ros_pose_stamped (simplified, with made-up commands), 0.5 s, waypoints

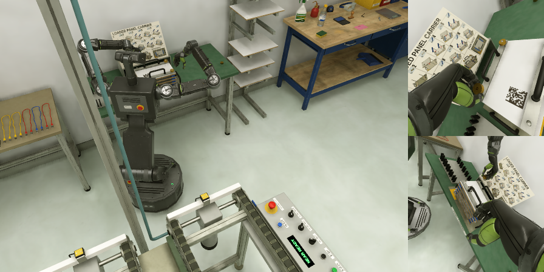R 339 -266 1171, 1 0 -100, 43 90 1, 46, tips 15 16 124, 21 78 125, 4 78 125, -13 78 122, -28 80 109. L 501 92 1102, 1 0 -100, -99 17 -1, 21, tips 15 -27 124, 21 -65 125, 4 -62 126, -13 -58 122, -28 -60 109. Base. Camera -1540 -605 2442, 68 6 -73, 8 -100 -1
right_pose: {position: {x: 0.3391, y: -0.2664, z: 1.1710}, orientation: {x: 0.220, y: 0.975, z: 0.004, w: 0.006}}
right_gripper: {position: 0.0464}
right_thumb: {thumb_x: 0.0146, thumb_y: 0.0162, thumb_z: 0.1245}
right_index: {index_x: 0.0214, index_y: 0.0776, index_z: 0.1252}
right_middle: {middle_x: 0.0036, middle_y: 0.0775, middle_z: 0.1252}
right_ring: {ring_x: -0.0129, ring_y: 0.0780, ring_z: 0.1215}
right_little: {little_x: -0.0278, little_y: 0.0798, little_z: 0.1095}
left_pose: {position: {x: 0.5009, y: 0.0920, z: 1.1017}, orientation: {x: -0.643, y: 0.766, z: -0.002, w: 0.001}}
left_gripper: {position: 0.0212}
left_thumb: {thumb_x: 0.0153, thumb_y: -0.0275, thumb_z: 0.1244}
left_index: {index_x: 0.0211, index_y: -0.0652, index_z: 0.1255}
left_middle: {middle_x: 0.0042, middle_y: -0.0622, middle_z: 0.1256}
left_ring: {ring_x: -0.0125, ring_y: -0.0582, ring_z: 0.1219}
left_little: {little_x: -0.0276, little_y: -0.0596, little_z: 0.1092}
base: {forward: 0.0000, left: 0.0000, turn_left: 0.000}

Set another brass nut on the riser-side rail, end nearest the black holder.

right_pose: {position: {x: 0.3388, y: -0.2665, z: 1.1714}, orientation: {x: 0.220, y: 0.975, z: 0.003, w: 0.007}}
right_gripper: {position: 0.0466}
right_thumb: {thumb_x: 0.0144, thumb_y: 0.0160, thumb_z: 0.1245}
right_index: {index_x: 0.0214, index_y: 0.0775, index_z: 0.1252}
right_middle: {middle_x: 0.0038, middle_y: 0.0780, middle_z: 0.1251}
right_little: {little_x: -0.0280, little_y: 0.0802, little_z: 0.1089}
left_pose: {position: {x: 0.5102, y: 0.1060, z: 1.0985}, orientation: {x: -0.846, y: 0.533, z: -0.003, w: -0.001}}
left_gripper: {position: 0.0062}
left_thumb: {thumb_x: 0.0163, thumb_y: -0.0377, thumb_z: 0.1220}
left_index: {index_x: 0.0205, index_y: -0.0591, index_z: 0.1239}
left_middle: {middle_x: 0.0037, middle_y: -0.0591, middle_z: 0.1241}
left_ring: {ring_x: -0.0126, ring_y: -0.0581, ring_z: 0.1219}
base: {forward: 0.0001, left: -0.0001, turn_left: 0.000}
